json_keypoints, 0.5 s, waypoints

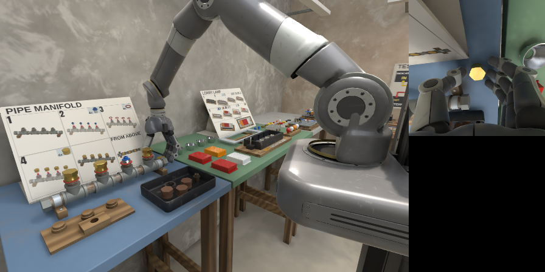R 664 -131 876, 0 0 -100, -42 -91 0, 44, tips 0 -35 176, 30 32 178, 0 32 178, -30 31 178. Base. Camera 119 510 1199, 45 -85 -27, -88 -47 -1
{"arm": {"points": [664.0, -130.5, 995.9, 677.7, -101.6, 876.0, 651.1, -159.5, 875.9], "thumb": [0.0, -34.7, 175.5], "index": [30.3, 31.7, 177.9], "middle": [0.0, 32.3, 178.2], "ring": [-30.3, 31.5, 178.3]}, "base": [0.0, 0.0, 0.000]}

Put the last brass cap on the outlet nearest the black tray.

{"arm": {"points": [663.9, -130.4, 996.1, 671.9, -114.0, 876.2, 656.7, -147.0, 876.1], "thumb": [0.0, -24.5, 175.2], "index": [30.3, 20.4, 178.0], "middle": [0.0, 21.6, 177.7], "ring": [-30.3, 19.7, 178.4]}, "base": [-0.1, 0.0, 0.000]}
